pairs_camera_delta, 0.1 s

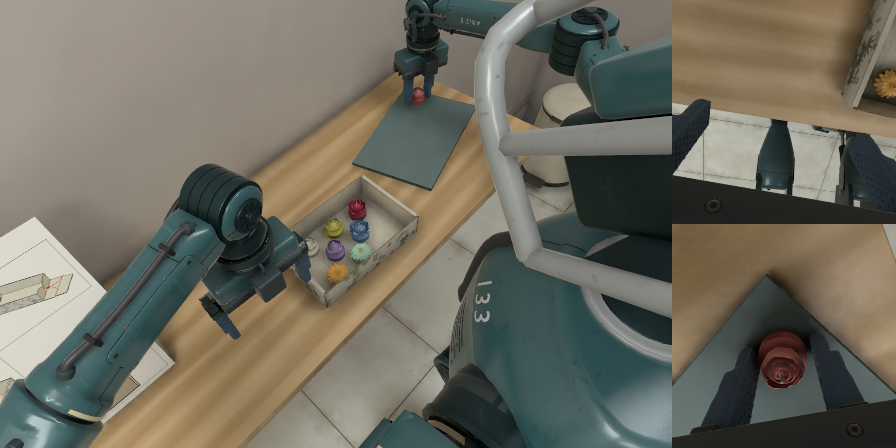R 193 -305 990, 8 59 80, 89 -40 20, 41. L -91 103 565, 8 59 80, 75 -57 34, 110. Base. Camera 1477, -9 -59 -80

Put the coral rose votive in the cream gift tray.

R: grip=-4
